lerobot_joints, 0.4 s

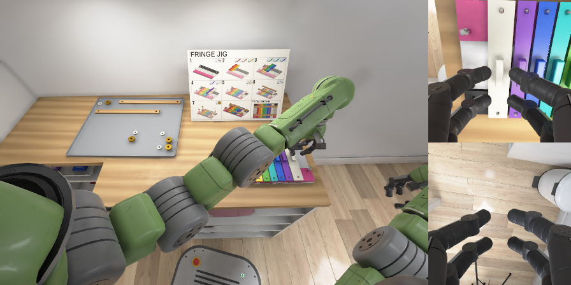R joints 40 -5 90 31 110 159 45, 423 -485 94, 0 0 -100, 91 42 0, 18, tips 18 -17 147, 18 17 146, -18 17 146, -18 -17 146. L joints -40 51 39 10 44 -125 9, 546 -190 84, -1 0 -100, -27 96 0, 19, tips 19 18 146, 18 -17 147, -18 -17 146, -18 17 146. Torso joints 601. Base. Camera 105 15 639, 58 14 -81, 24 -97 0
{"right_j1.pos": 39.9, "right_j2.pos": -4.9, "right_j3.pos": 90.3, "right_j4.pos": 31.4, "right_j5.pos": 110.0, "right_j6.pos": 159.1, "right_j7.pos": 45.1, "right_grip.pos": 14, "right_thumb_x.pos": 18.4, "right_thumb_y.pos": -17.1, "right_thumb_z.pos": 146.6, "right_index_x.pos": 18.4, "right_index_y.pos": 17.0, "right_index_z.pos": 146.3, "right_middle_x.pos": -18.4, "right_middle_y.pos": 17.0, "right_middle_z.pos": 146.3, "right_ring_x.pos": -18.4, "right_ring_y.pos": -17.0, "right_ring_z.pos": 146.4, "left_j1.pos": -39.6, "left_j2.pos": 51.2, "left_j3.pos": 39.1, "left_j4.pos": 9.8, "left_j5.pos": 44.5, "left_j6.pos": -125.3, "left_j7.pos": 9.1, "left_grip.pos": 15, "left_thumb_x.pos": 18.5, "left_thumb_y.pos": 17.5, "left_thumb_z.pos": 146.4, "left_index_x.pos": 18.4, "left_index_y.pos": -17.2, "left_index_z.pos": 146.8, "left_middle_x.pos": -18.4, "left_middle_y.pos": -17.2, "left_middle_z.pos": 146.3, "left_ring_x.pos": -18.4, "left_ring_y.pos": 17.4, "left_ring_z.pos": 146.5, "t1.pos": 601.2, "forward.pos": 0.0, "left.pos": 0.0, "turn_left.pos": 0.0}

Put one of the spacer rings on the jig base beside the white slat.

{"right_j1.pos": 39.9, "right_j2.pos": -5.0, "right_j3.pos": 90.3, "right_j4.pos": 31.4, "right_j5.pos": 110.0, "right_j6.pos": 159.1, "right_j7.pos": 45.1, "right_grip.pos": 14, "right_thumb_x.pos": 18.4, "right_thumb_y.pos": -17.1, "right_thumb_z.pos": 146.6, "right_index_x.pos": 18.4, "right_index_y.pos": 17.3, "right_index_z.pos": 146.4, "right_middle_x.pos": -18.4, "right_middle_y.pos": 17.3, "right_middle_z.pos": 146.4, "right_ring_x.pos": -18.4, "right_ring_y.pos": -17.3, "right_ring_z.pos": 146.5, "left_j1.pos": -39.6, "left_j2.pos": 51.2, "left_j3.pos": 39.1, "left_j4.pos": 9.8, "left_j5.pos": 44.5, "left_j6.pos": -125.3, "left_j7.pos": 9.1, "left_grip.pos": 94, "left_thumb_x.pos": 18.5, "left_thumb_y.pos": 71.6, "left_thumb_z.pos": 147.8, "left_index_x.pos": 18.4, "left_index_y.pos": -72.7, "left_index_z.pos": 146.8, "left_middle_x.pos": -18.4, "left_middle_y.pos": -73.1, "left_middle_z.pos": 147.3, "left_ring_x.pos": -18.4, "left_ring_y.pos": 73.6, "left_ring_z.pos": 147.5, "t1.pos": 601.2, "forward.pos": -0.2, "left.pos": 0.0, "turn_left.pos": 0.0}
